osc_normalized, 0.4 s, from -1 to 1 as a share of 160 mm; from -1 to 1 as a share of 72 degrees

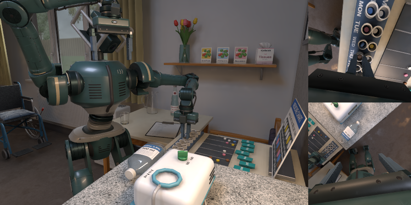R 347 -63 1284, 0 0 -100, 0 -100 0, 110. L 310 313 901, 0 0 -100, 90 44 0, 16. Base. Camera 999 -333 1287, -81 54 -23, 56 83 0

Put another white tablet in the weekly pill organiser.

[0.000, 0.000, 0.000, 0.000, 0.000, 0.000, -1.00, 0.005, 0.002, 0.018, 0.000, 0.000, 0.000, 0.51, 0.000, 0.000, 0.000]
